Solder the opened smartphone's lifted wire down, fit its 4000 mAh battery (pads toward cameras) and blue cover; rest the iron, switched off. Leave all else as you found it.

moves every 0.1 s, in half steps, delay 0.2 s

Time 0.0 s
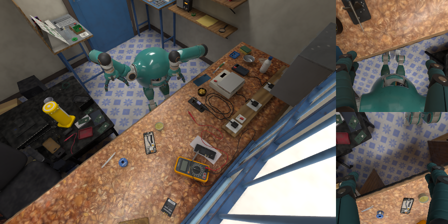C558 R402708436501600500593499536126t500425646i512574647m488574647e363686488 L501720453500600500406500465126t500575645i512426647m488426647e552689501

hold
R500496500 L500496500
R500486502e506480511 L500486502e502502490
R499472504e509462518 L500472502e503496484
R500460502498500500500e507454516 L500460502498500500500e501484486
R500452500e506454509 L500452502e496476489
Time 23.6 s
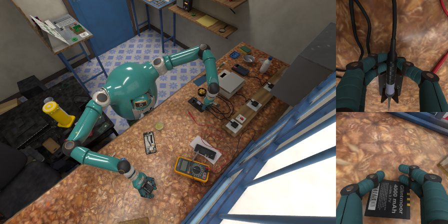C558 R465757280561567457458481411026t500477645i512520647m488520647e358703327 L559751416496600504426500433014t500516645i512485646m488485646e553680487

R493504507
hold
hold
R502484498t500495500i500504500m500504500
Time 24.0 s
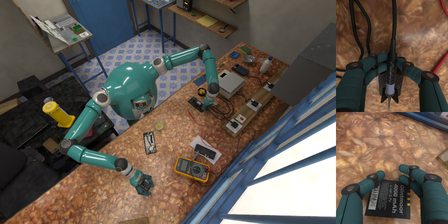C558 R462757282561567457458481411025t500478646i512520647m488521647e356702328 L559751416496600504426500433014t500516645i512485646m488485646e553680487

R500468498500500502500t500484500i500513500m500512500
R484456501500496508500t500487500i500512500m500512500
R462456507503490517500t500492500
R441460511504486523500t500499500
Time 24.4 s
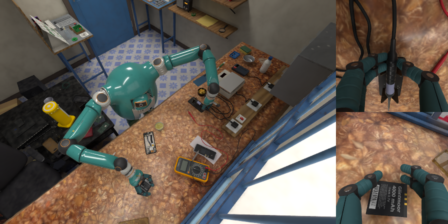C558 R461751282559569458460480411045t500467646i512529647m488529647e355699328 L559751416496600504426500433014t500516645i512485646m488485646e553680487

R426470514502484529500 L500500500
R419474517504484531500
R419474519504484531500
R417474516504482531500
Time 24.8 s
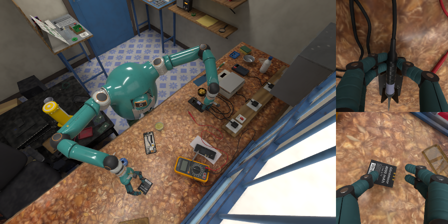C558 R445744284548580465475475407050t500466646i512533647m488533647e347690333 L559751416496600504426500433014t500516645i512485646m488485646e553680487

R419474517506482534500
R419474517506484534500
R420474515504484531500
R420474515504482531500
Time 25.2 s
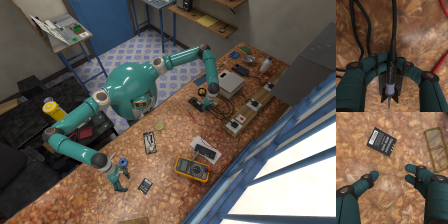C558 R427738288531591473494474404050t500466646i512533647m488533647e341685338 L559751416496600504426500433014t500516645i512485646m488485646e553680487

R424476515504484531500
R432478515505486527500
R440482513503488525500
R453486509502490521500
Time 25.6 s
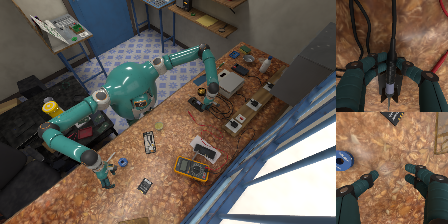C558 R409733292513597478512477404050t500466646i512533647m488533647e336682342 L559751416496600504426500433014t500516645i512485646m488485646e553680487

R466490506501492515500
R481494502
R494498501502500502500
hold
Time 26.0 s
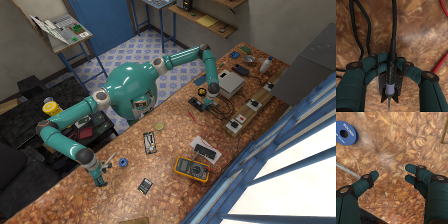C558 R401731293504598479520479404050t500466646i512533647m488533647e334681344 L559751416496600504426500433014t500516645i512485646m488485646e553680487

hold
hold
L500480500
L498456500500498500500
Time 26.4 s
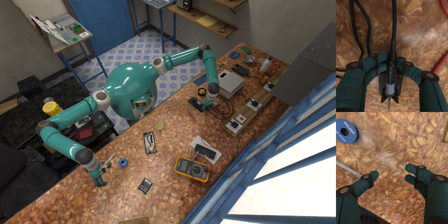C558 R401730293504598480520480404050t500466646i512533647m488533647e335681343 L559751416496600504426500433014t500516645i512485646m488485646e553680487

L487438491498494500500
L471430482496488497500
L447438469497478495500
L425450455495468493500
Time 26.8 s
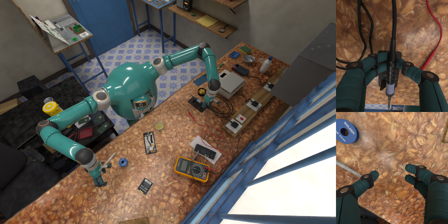C558 R401730293504598480520480404050t500466646i512533647m488533647e335681343 L556739414497600502429500429014t500516645i512485646m488485646e552676488

L416464449496464491500e492470456
L414470448496466491500e489466445
L415476446496466491500e486468436
L415482446496464491500
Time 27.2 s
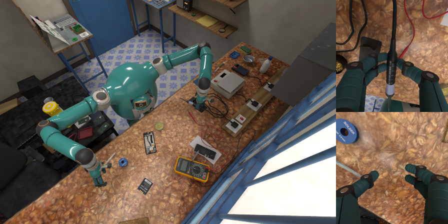C558 R401731293504598480520480404050t500466646i512533647m488533647e335681343 L539730403504600499449501414014t500516645i512485646m488485646e550670478

L414484448496464491500
L414482448496464491500
L413482446496464491500
L413484446496464491500e448462412
